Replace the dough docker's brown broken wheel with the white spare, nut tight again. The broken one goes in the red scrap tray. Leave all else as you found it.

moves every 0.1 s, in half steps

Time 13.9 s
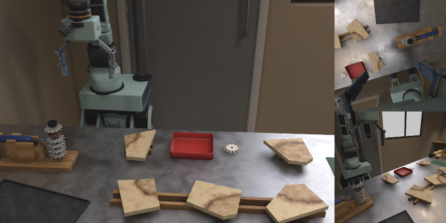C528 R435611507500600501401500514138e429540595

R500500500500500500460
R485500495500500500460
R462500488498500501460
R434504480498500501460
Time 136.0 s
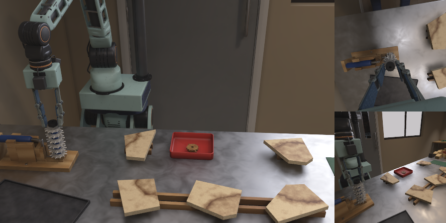C528 R403644499500600500600500503038e427544578

R500500500500456500500
R500500500500412500500
R500500500498396501500
R500500500498396501500
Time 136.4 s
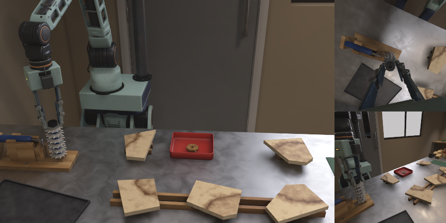C528 R403644499500600500580500560038e426544579

R500500500501394502500
R500500500501394502500
R500500500501396502500
R500500500500394500500
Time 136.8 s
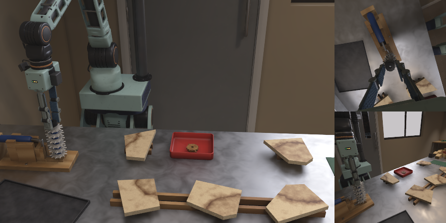C528 R403644499500600500514500599038e425544579

R500500500500394500500
R500500500500396500500
R500500500501394502500
R500500500501394502500
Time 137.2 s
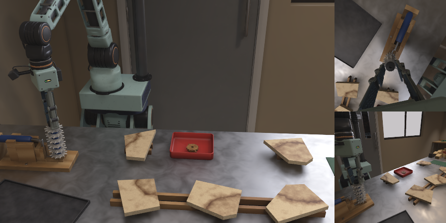C528 R403645499500600500439500579038e423544580

R500500500501394502500
R500500500500394500500
R500500500500394500500
R500500500501396502500
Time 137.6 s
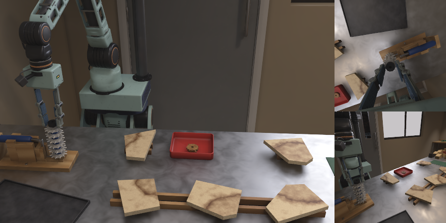C528 R403644499500600500401500513038e422544580

R500500500501394502500
R498500501501396502500
R500500500500394500500
R500500500500394500500
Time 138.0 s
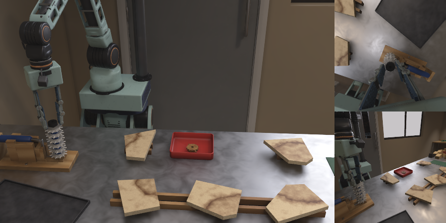C528 R403644499500600500421500439038e420544580

R500500500501396502500
R500500500501396502500
R500500500501394502500
R500500500500394500500
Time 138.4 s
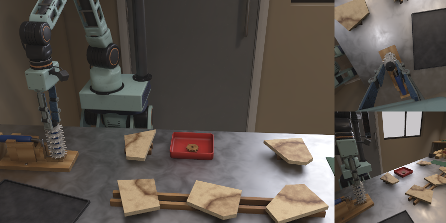C528 R403644499500600500488500401038e419544581

R500500500500394500500
R500500500501396502500
R500502500501396502500e484502501
R500500500501402502500
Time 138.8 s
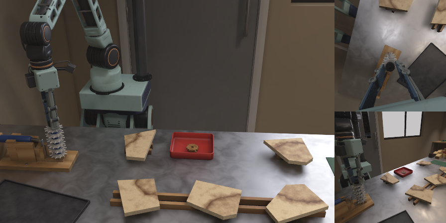C528 R403645499500600500561500421038e416544581

R498500501500438500500
R500500500500476500500
R502500499
R500500500500500500462
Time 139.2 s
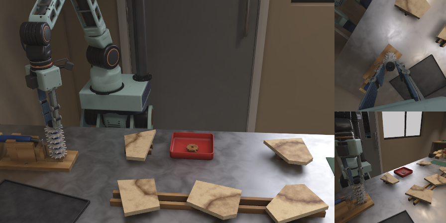C528 R403645499500600500575500434038e415544581

hold
hold
hold
hold
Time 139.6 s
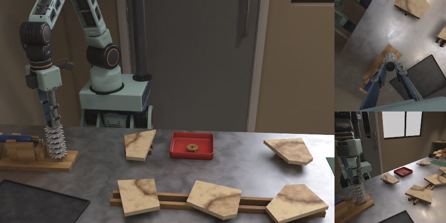C528 R403645499500600500575500434027e415544581

hold
R500500500500508500500
R500500500500544500500
R500500500499584498500
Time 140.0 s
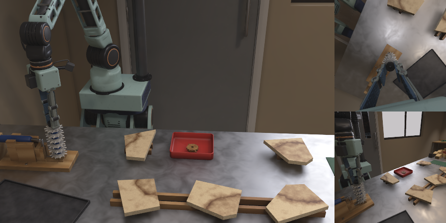C528 R403645499500600500559500419027e416544581

R500500500499602498500
R500500500499606498500
R500500500499606498500
R501500497499606498500
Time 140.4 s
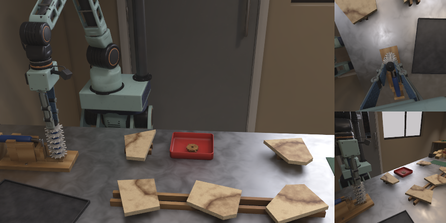C528 R403645499500600500483500401027e418544581

R501500497499606498500
R500500500499604498500
R500500500497604499500
R500500500497606499500
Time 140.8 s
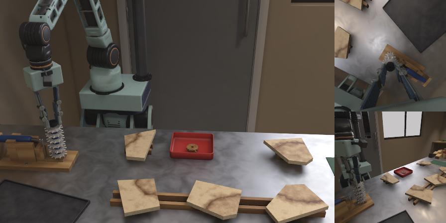C528 R403645499500600500419500442027e419544580

R501500497497606499500
R501500497498604501500
R501500497498606501500
R500500500497608499500
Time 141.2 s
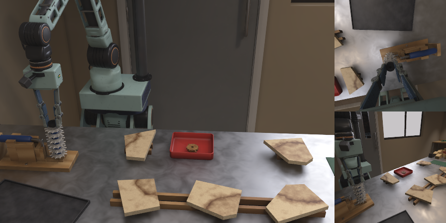C528 R403645499500600501401500517027e421544579

R500500500497608499500
R500500500498604501500
R499500498498606501500
R500500500498606501500
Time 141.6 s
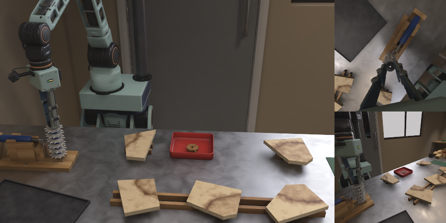C528 R403645499500600500443500582027e422544579

R500500500498606501500
R500500500500598500500
R500500500500570500500
R500500500498538501500
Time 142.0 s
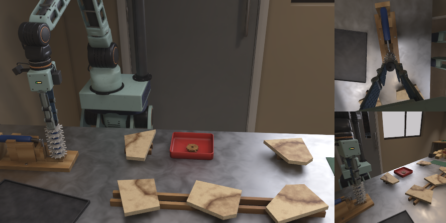C528 R403645499500600500500500600027e424544579

R500500500498518501500
hold
hold
R500500500500524500500
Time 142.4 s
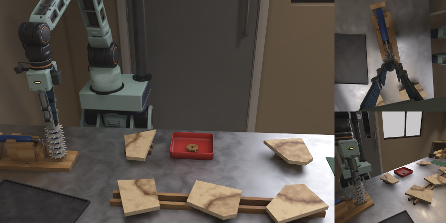C528 R403645499500600500507500600027e424544579

R500500500500550500500
R500500500500562500500
R500500500500564500500
R500500500500564500500
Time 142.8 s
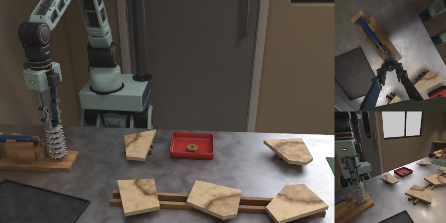C528 R403645499500600500549500587027e425544579

R500500500500558500500
R500500500500538500500
R501500502500520500500
hold
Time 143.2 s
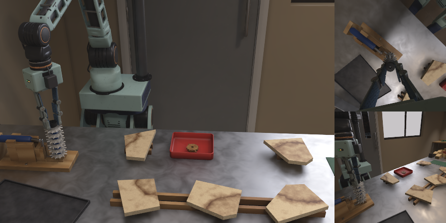C528 R403645499500600500566500575028e425544579

hold
R501498502500504500514
hold
hold
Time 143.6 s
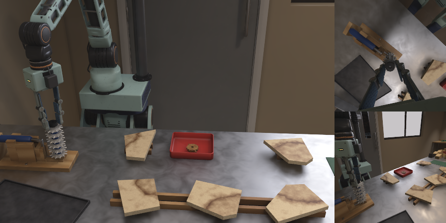C528 R403645499500600500567500574042e425544579

hold
R500498500
R500486500
R500468500500500500528
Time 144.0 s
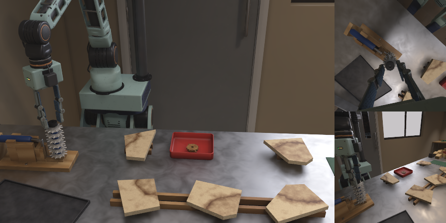C528 R403643499500600500568500574042e426544579

R498442501
R498424501
R500426500
R500450500
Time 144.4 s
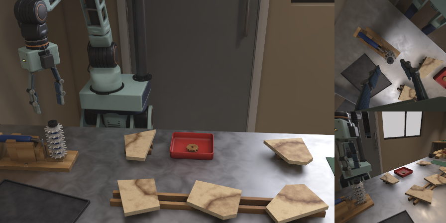C528 R403628499500600500568500574070e426543583

R500474500
hold
hold
hold
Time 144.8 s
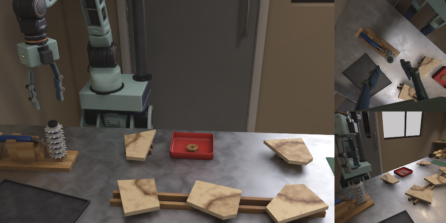C528 R403626499500600500568500574070e426543583

hold
hold
hold
hold
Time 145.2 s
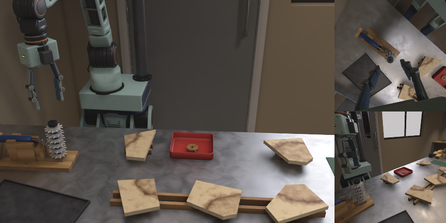C528 R403626499500600500568500574070e426543583

hold
hold
hold
hold
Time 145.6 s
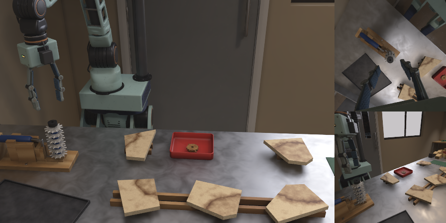C528 R403626499500600500568500574070e426543583

done
